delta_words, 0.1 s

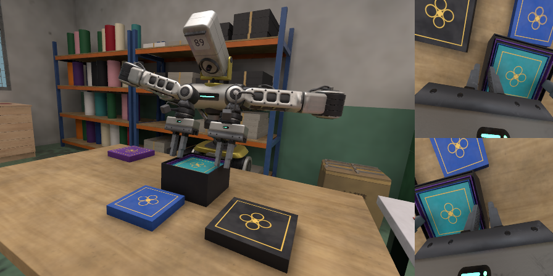R -95 189 674, -14 96 -26, -88 0 48, 20. L 54 189 590, -14 95 -27, -88 0 47, 20. Base. Camera 1097, 1 19 98, 100 -5 0

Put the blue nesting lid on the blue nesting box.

R left 1 up 3 near 1 L up 3 B500500500
